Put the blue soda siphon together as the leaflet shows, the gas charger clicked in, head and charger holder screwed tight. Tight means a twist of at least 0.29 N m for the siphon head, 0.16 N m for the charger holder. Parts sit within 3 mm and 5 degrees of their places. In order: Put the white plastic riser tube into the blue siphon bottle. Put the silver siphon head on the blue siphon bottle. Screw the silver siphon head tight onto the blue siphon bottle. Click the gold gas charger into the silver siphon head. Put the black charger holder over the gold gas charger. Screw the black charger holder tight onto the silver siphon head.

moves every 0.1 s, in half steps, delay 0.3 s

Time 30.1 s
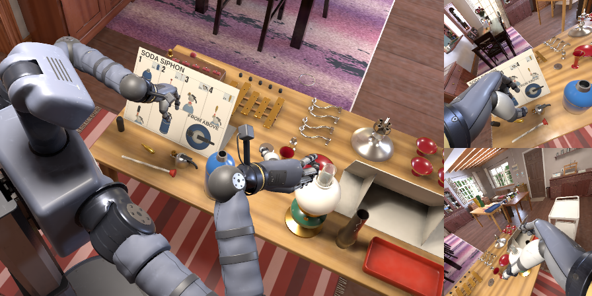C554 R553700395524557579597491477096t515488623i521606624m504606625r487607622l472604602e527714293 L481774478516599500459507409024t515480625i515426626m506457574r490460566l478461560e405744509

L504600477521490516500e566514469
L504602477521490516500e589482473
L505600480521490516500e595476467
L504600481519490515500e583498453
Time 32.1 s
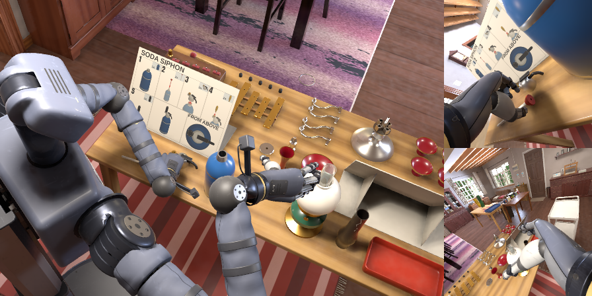C554 R553702391524557579597490478096t515488623i521606624m504606625r487607622l472604602e530717297 L482832468485592535469529409024t515480625i515426626m506457574r490460566l478461560e437757487

L502504501
hold
hold
R501490526 L501514498
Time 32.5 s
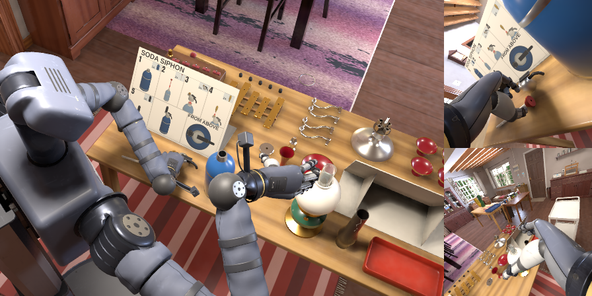C554 R553701393524557579597490478096t515488623i521606624m504606625r487607622l472604602e532719299 L482832469485593535470529409024t515480625i515426626m506457574r490460566l478461560e436757487

R501490526 L504526498502498501500
R502490524 L506532501
R503492523 L506534506
R501492522 L504532509
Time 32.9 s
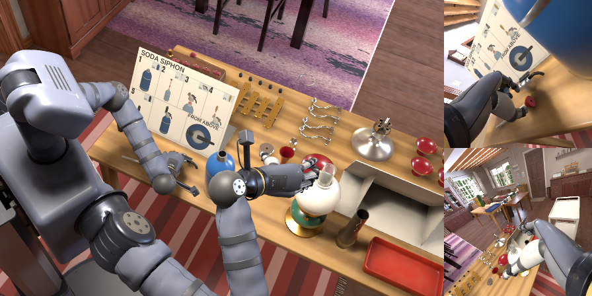C554 R553701394524557579597490478096t515488623i521606624m504606625r487607622l472604602e532719299 L482835469484592535470529409024t515480625i515426626m506457574r490460566l478461560e437759485

L502526508
L501518505
R500494521
Re474470464 L501506503
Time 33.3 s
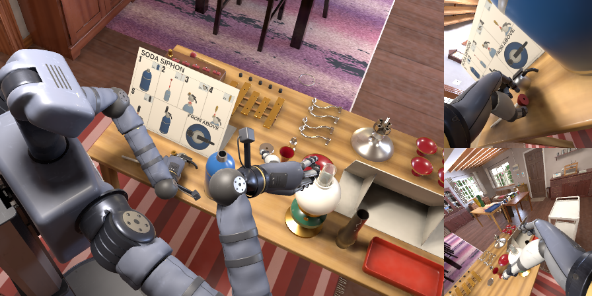C554 R553701394524557579597490477096t515488623i521606624m504606625r487607622l472604602e533719300 L483840470484592535470530409024t515480625i515426626m506457574r490460566l478461560e437761483

Re472468461
Re471470458 Lt501502500
R502494520502500501500 Lt501502500
R501494522e468470459
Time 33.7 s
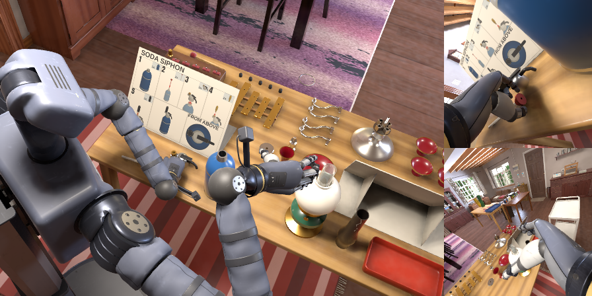C554 R553700394524557579597490477096t515488623i521606624m504606625r487607622l472604602e533719301 L483841470484592535470530409023t515480625i515426626m506457574r490460566l478461560e437761482

Re475474467 Le512496495
hold
Lt500502500
Lt501500500i500502500
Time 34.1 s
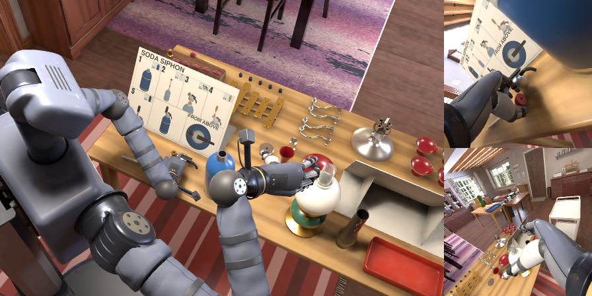C554 R553701394524556579597490478096t515488623i521606624m504606625r487607622l472604602e533720301 L483841470484592535470530409024t515480624i515426626m506457574r490460566l478461560e437761483

L503508506t500496500i500506500
R502492529 L502508508498500499500
L501508510t500496500i499506500
Lt500496500i500506500
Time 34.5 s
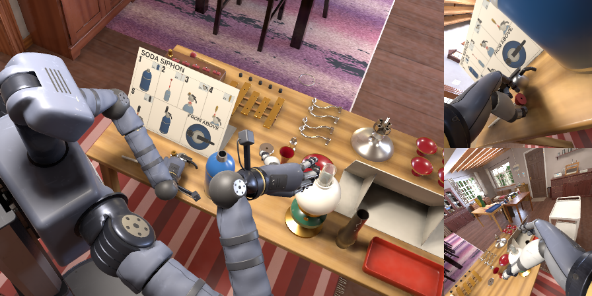C554 R553701393524556579597490478096t515488623i521606624m504606625r487607622l472604602e534720302 L483841470484592535470530409022t515480624i515428626m506457574r490460566l478461560e437761483

Lt501500500i500502499
Lt501496499i501506498m500500499l501500499
Lt501491498i501509497m500500497r500500497l501500497
R503498527 Lt501490498i501510498
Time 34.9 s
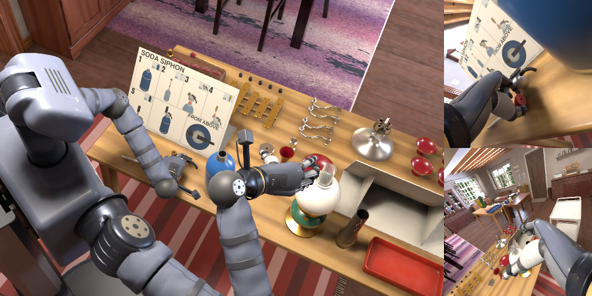C554 R553700394524556580597489478096t515488623i521606624m504606625r487607622l472604602e534721303 L483841471485593535470529409017t515477624i515433626m506457574r490460566l478461560e437761484

Li501508498m500500497r500500497
Lt501494499i501505499m500500497r500500497l501500497
L502506501t500496499i500504499m500500497
Lm500500497r500499498l500499498
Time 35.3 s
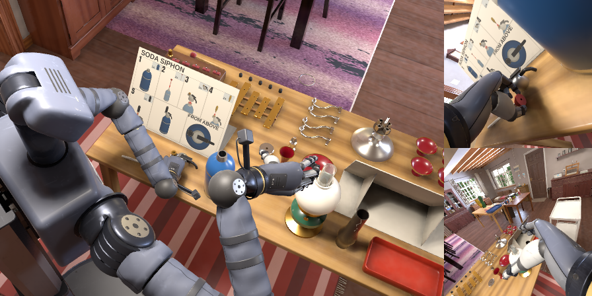C554 R553700394524556579597490478096t515488623i521606624m504606625r487607622l472604602e535721304 L483841471485593535470529409016t515476624i515434625m506456572r490460563l479461557e437761484

L502506501
L504506498
L503506495
hold
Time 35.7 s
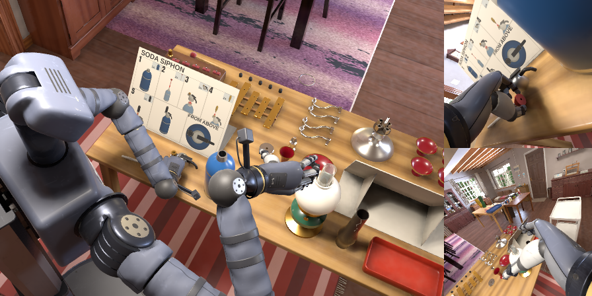C554 R553700394524556579597490478096t515488623i521606624m504606625r487607622l472604602e534721303 L483841471485592535470529409016t515476624i515433625m506456568r490459560l479461555e437761483

hold
R503494523 L502504501
hold
Ri500501500
